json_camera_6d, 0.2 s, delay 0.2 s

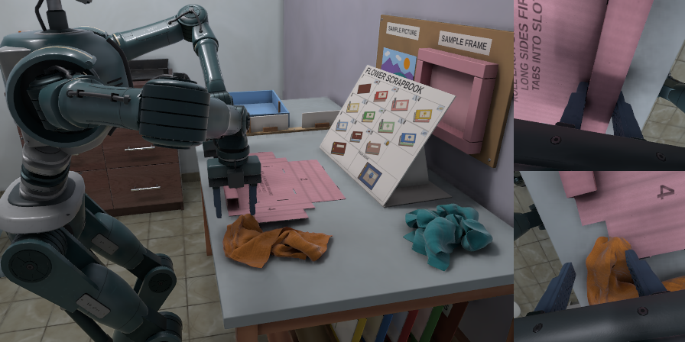R -47 87 932, 2 91 42, 99 -8 13, 64. L -84 15 1170, 7 91 41, -98 13 -12, 30. Base. Camera 503, -2 -91 -41
{"right": {"position": [-0.047, 0.087, 0.932], "rotation": [-0.154, -0.412, 0.898, 0.988, -0.079, 0.133], "gripper": 0.064}, "left": {"position": [-0.084, 0.015, 1.170], "rotation": [0.162, 0.399, -0.902, -0.985, 0.127, -0.121], "gripper": 0.030}, "base": [0.000, 0.000, 0.000]}

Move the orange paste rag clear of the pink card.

{"right": {"position": [-0.046, 0.099, 0.937], "rotation": [-0.163, -0.412, 0.897, 0.986, -0.083, 0.141], "gripper": 0.084}, "left": {"position": [-0.084, 0.025, 1.174], "rotation": [0.163, 0.397, -0.903, -0.984, 0.128, -0.121], "gripper": 0.027}, "base": [0.000, 0.000, 0.000]}
